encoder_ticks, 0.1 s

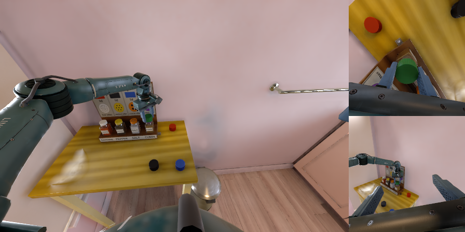R joints 29 39 48 142 -73 91 -7, 300 -256 1367, 67 74 -7, 72 -63 28, 110. L joints 95 26 -106 61 -79 80 -92, 595 199 1042, 0 0 -100, -81 58 0, 43. Torso joints 504. Base. Camera 115 8 1444, 78 8 -62, 10 -100 0
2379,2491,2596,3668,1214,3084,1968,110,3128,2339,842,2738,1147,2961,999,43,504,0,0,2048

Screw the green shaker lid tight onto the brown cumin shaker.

2379,2491,2596,3668,1214,3085,1968,110,3125,2339,841,2737,1146,2958,999,33,504,0,0,2048
